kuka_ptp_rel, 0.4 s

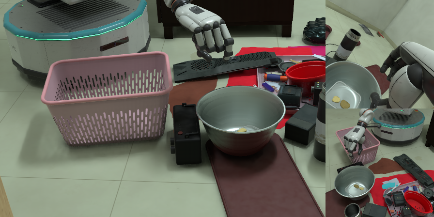R joints 0 54 82 0 -16 7, 895 32 302, 34 1 -94, 94 3 34, 37, tips 21 26 165, 21 107 167, 9 62 106, -14 57 94, -30 55 85. Torso joints 9. Camera 1921 -901 999, -70 48 -53, 60 79 -7

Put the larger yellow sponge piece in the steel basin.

END
